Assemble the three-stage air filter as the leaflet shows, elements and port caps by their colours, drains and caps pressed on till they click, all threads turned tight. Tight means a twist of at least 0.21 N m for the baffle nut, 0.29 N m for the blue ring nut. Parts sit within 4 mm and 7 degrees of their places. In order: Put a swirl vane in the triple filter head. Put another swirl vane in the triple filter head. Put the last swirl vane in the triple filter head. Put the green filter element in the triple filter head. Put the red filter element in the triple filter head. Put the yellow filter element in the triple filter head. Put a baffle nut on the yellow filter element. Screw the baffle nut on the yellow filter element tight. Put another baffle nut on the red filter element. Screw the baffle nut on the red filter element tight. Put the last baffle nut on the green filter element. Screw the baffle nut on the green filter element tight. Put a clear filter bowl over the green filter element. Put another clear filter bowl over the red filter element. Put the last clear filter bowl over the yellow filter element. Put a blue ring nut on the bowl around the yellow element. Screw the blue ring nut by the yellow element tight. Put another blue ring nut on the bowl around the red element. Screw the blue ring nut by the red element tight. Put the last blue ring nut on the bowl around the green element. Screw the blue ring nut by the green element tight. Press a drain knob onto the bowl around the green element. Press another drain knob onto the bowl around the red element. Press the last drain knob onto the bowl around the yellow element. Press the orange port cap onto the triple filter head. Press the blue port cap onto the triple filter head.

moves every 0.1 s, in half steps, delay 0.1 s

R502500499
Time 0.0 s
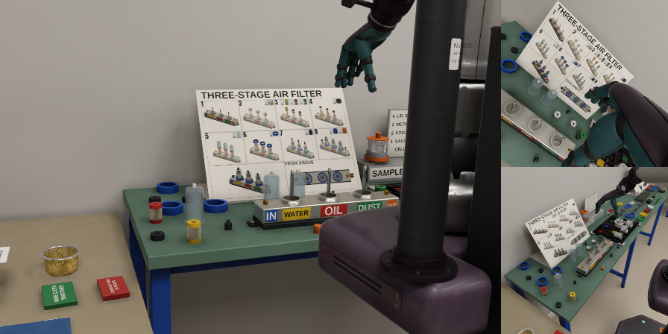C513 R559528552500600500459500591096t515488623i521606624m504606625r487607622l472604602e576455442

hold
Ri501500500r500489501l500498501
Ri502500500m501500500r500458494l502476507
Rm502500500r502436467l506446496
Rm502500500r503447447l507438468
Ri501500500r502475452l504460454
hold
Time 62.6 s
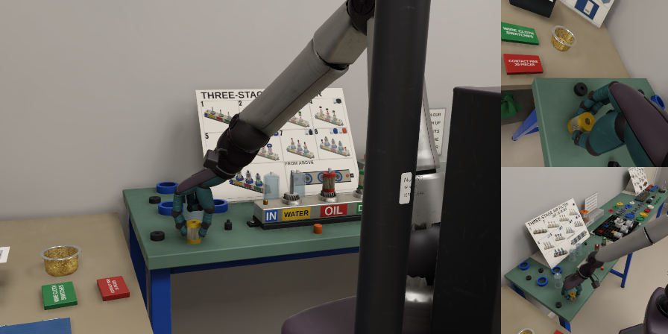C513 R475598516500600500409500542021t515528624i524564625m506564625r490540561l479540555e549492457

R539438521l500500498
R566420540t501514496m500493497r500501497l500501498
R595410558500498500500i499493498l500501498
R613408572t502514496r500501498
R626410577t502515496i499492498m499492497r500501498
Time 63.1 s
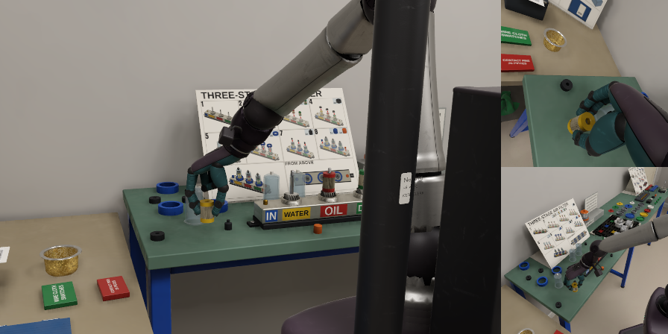C513 R486585522500600500409500541020t515528624i524564625m507564625r490541558l479541552e555489450

R631410581500496500500t502517496m499491497l500501499
R634412581r499501499
R634416581r499502499
R631430578500498500500
R622448573500498500500
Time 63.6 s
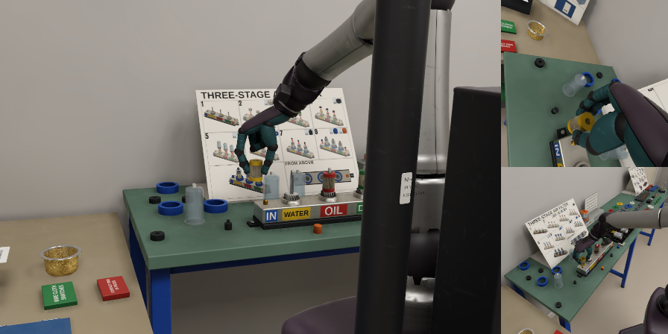C513 R511568539500600500408500540020t515529624i524564625m506564625r490543556l478542551e559489450

R593482555
R560508535500498500500
R531518517
hold
hold
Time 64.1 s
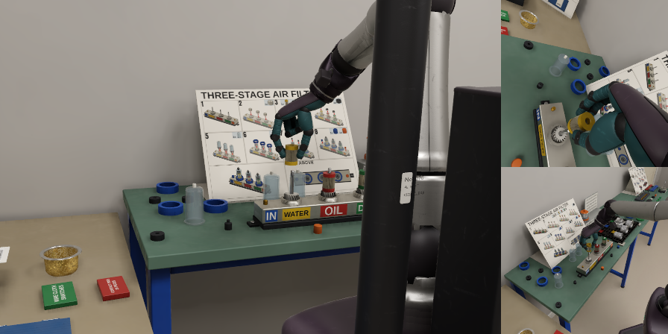C513 R526566548500600500408500539020t515529624i524564625m506564625r490543556l478542551e560490456

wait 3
R502498499
R502504499
R503512500t502516495i498491497
R503518500
R502522499
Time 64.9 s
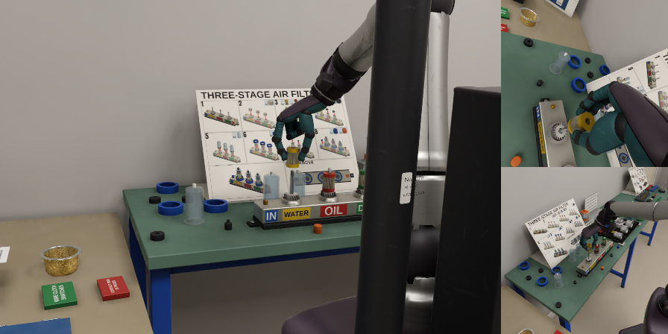C513 R526567548500600500408500539020t515529624i524564625m506564625r490543556l478542551e560491457

R502528499
R500538497
R502548499
R502554499
R502552499
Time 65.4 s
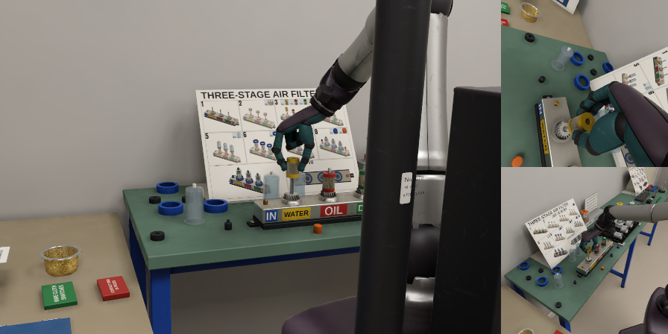C513 R526574548500600500408500539020t515528624i524563625m506563625r490543556l478542551e560491459

R502542499
R503530498
hold
hold
R502502499
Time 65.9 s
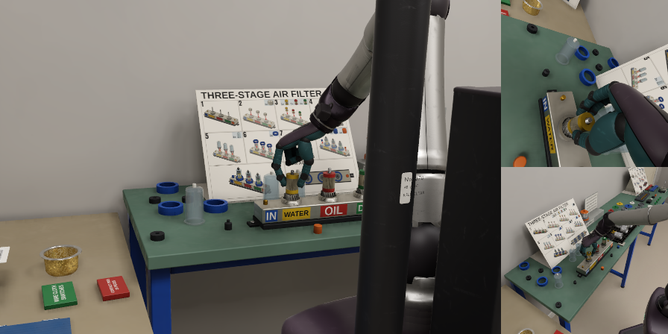C513 R526581548500600500408500539020t516528624i524564625m506563625r490543556l478542551e560492461

hold
hold
hold
R502498499500496500500t501509498i499496499m500496498
R502498499500494500500t499500500i500499500m500499500
R502498499500494500500t500498500i500502500m500502500
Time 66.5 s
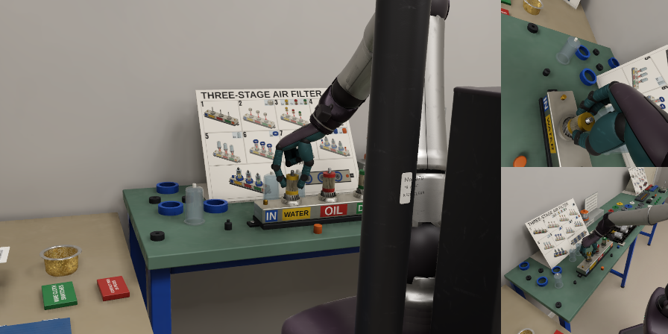C513 R526582548500600500407500537021t516528625i524564625m506564625r490543556l478542551e560492462

Rt500496500i500504500m500504500
Rt500493500i500508500m500509500r500499502l500499501
Ri500507500m500508500r501496503l500500503
Rt500497500m500505500r500499505l500499503
Ri500501500r500499503l501498506
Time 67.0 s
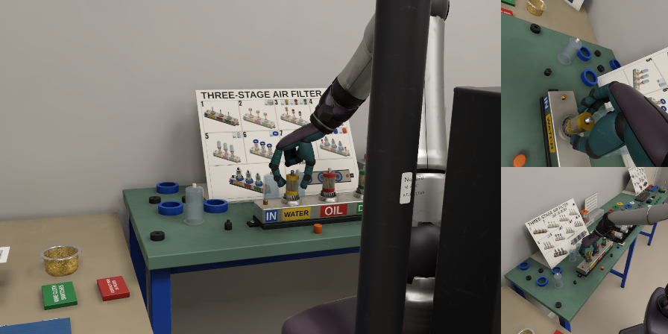C513 R526582548500600500407500536037t515521625i524572625m506573626r490540559l478541553e561492462

Rr500501505
Rr500499505l500500503
R500500497r500499505l500500502
Rr500500502
Rr500500501
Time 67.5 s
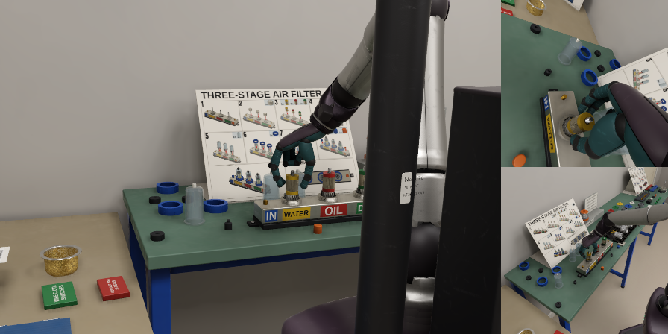C513 R526582548500600500407500536037t515521625i524572625m506573626r490540565l478539559e561492462

Rl501500501
R500498497
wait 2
R500482497
R502462499
R499426498
R491404495
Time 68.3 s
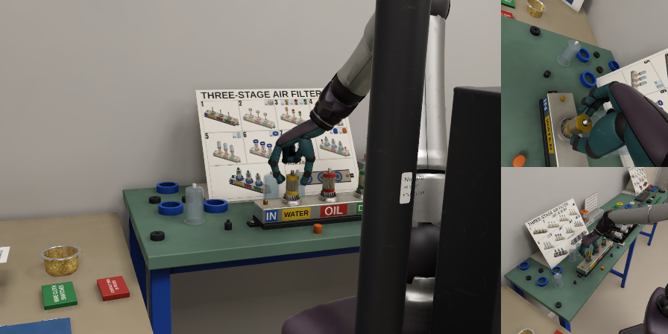C513 R526577548500600500407500536037t515521625i524572625m506573626r490540566l479540559e560492460

R453418478500498500500
R413454459500494500500
R377498446
R361530438500492500500i500501500
R357546436500494500500
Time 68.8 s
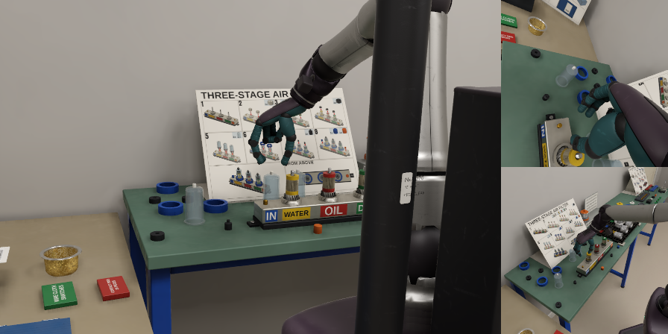C513 R509569541500600500406500533037t515521625i524572625m506573625r490540566l479540559e558490454

R357554433500492500500t500499500
R357556433500492500500
R357556433501492502500
R357556433501494502500
R360556436501494502500m500501500
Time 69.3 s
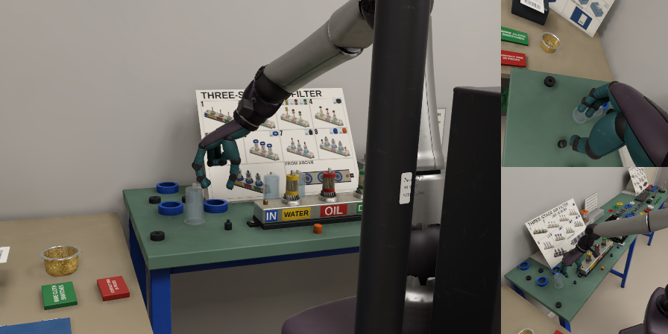C513 R480580529501600500404501528038t515520625i524573626m506573625r490540566l479540559e552491458

R368554440501494502500
R383554447501494502500
R411548457
R441542470
R469526483498498501500
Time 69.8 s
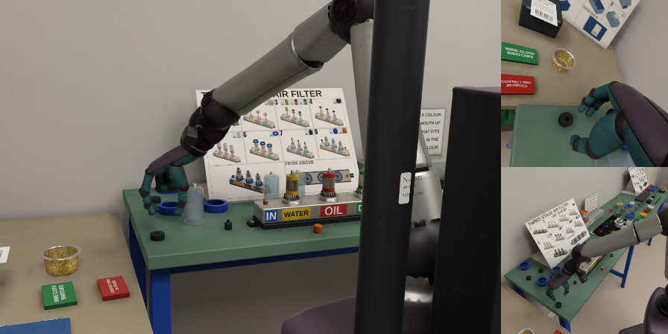C513 R458591519501600500403501525038t515520625i524573626m506574626r490540566l479540559e542495464

hold
R498504497
hold
R503500500501500502500
hold
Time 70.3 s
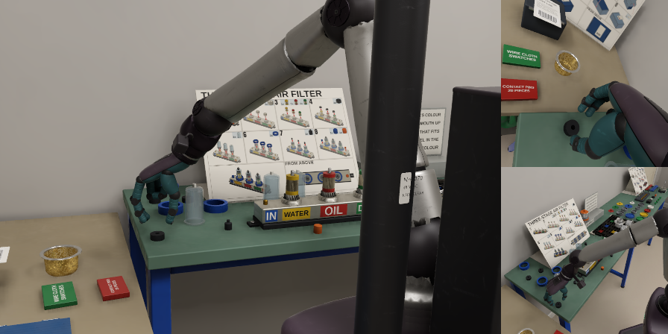C513 R456593518500600499403500524038t515520625i524573626m506574626r490540566l479540559e541496465

hold
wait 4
R504496499
hold
hold
R503498500
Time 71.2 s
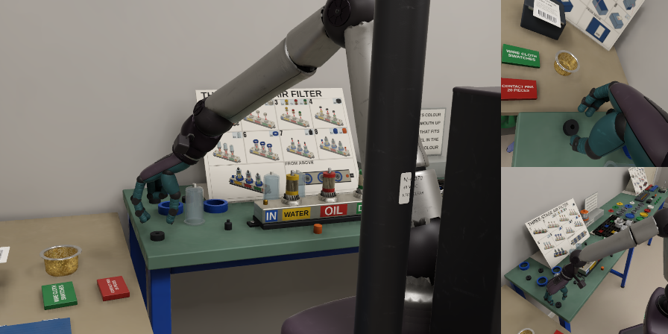C513 R456593519500600500403500524038t515520625i524573626m506574626r490540566l479540559e541496465

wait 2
R503510500t500501500m500499500
R502520499i500499500
R502534499t500507499i500497499m500497499
R502540499t500501500i500499500m500499500
R503538498t500507499i499497500m500496499r500500499l500500499
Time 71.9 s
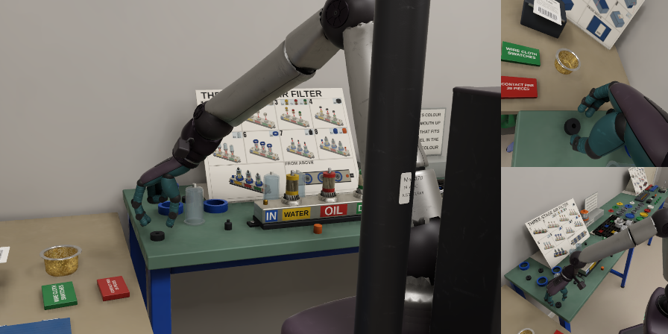C513 R456596519500600500403500524033t515523624i524571625m506572625r490540566l479540559e540497468

R503530498t500503500i500496500m500496500r500500501l500499500
R503516500500502500500i500495500m500495500
R503508500500504500500t500502500i500495500m501496500r500500501l500500501
R502502499500506500500t500503500i500496500m501496500
R503500498500506500500i500495500m500496500
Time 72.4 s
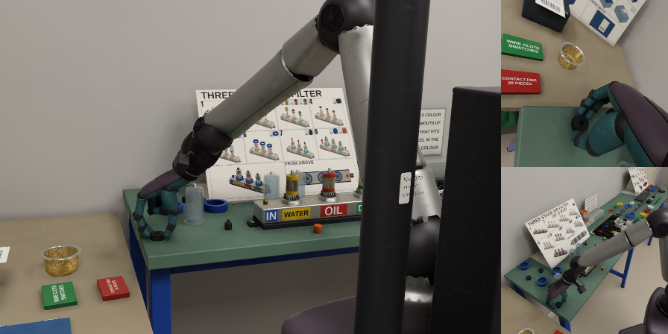C513 R456601519500600500403500525024t515527624i524566625m506567625r490540566l479539560e540498470

R503498498500506500500i500498499m500499499r500500499
Rt501512497i499495498m499495498r500500497l500500498
Rt502521493i498492497m500492496l501500497
Rt502522493i498491498m500491497r500500497
Rt502521493i499489497m500490496r500500497l501501497
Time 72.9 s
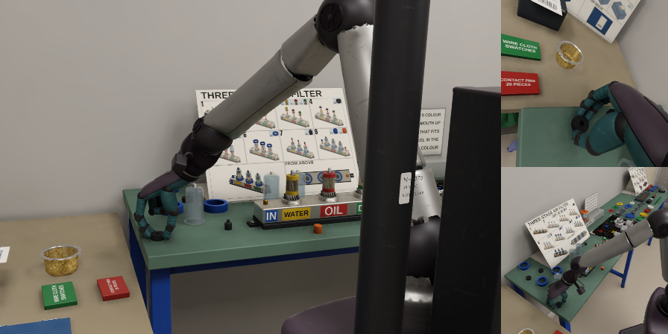C513 R456601519500600500404500528020t515530624i523565625m506565625r490540564l479539558e539498469

Rr500500497
R503496500r500500497l500500498
R507482502500498500500r500500497l500500498
R516462505500496500500e511490481
R545442519500488500500r500501497l500501498e533484480
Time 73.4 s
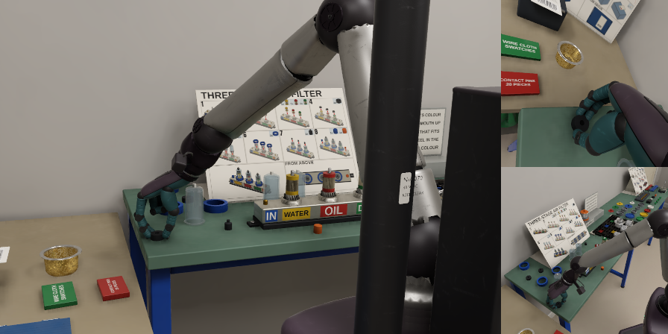C513 R457600519500600500404500528020t515530624i524565625m506565625r490540560l479540554e540497468

R576426530500478500500e551480481
R610422547500470500500e563482487
R631420555500466500500r499501499l500501498
R644422558500464500500
R649424559500462500500
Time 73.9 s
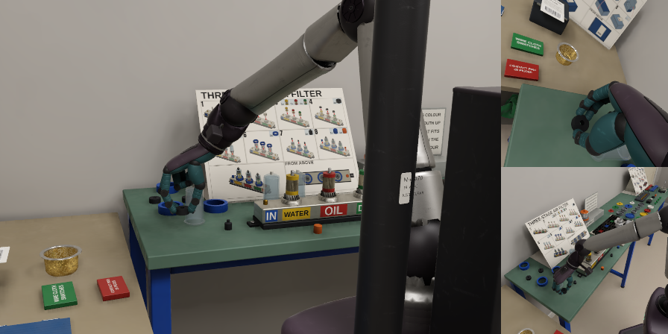C513 R474586526500600500401500512020t515530624i525565625m506565625r490541557l478541552e551494464

R652424562500462500500t503520493r500501499
R652426562498460501500
R653426564498462501500
R655432563497464500500
R651446561499462498500
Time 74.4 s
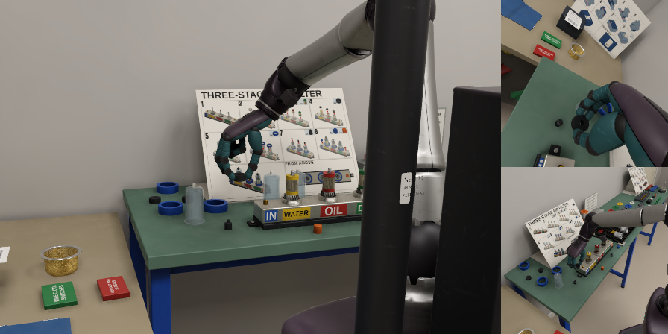C513 R503571539499600501401499486020t516530624i525565625m506565625r490542556l478542551e560494467

R638464555499462498500
R603494542499470498500
R568516526499482498500
R534522511
hold
